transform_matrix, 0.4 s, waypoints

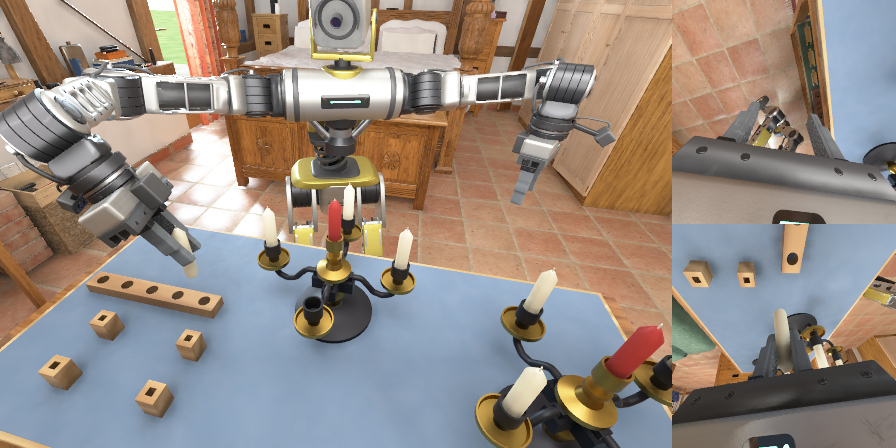R 521 -288 188, 3 49 -87, -100 7 1, 18. L 371 340 166, 0 0 -100, 66 -75 0, 67. Base. Camera 889 -120 488, -80 10 -59, 12 99 1
right matrix: -0.065 -0.997 0.030 0.521 -0.866 0.071 0.495 -0.288 -0.496 0.006 -0.869 0.188; gripper: 0.018
left matrix: 0.755 0.656 -0.002 0.371 0.656 -0.755 0.001 0.340 -0.001 -0.002 -1.000 0.166; gripper: 0.067
base: 0.000 0.000 0.000

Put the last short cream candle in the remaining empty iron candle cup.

right matrix: -0.162 -0.983 0.091 0.597 -0.854 0.185 0.487 -0.147 -0.495 0.001 -0.869 0.222; gripper: 0.000
left matrix: 0.755 0.656 -0.002 0.370 0.656 -0.755 0.001 0.340 -0.001 -0.002 -1.000 0.166
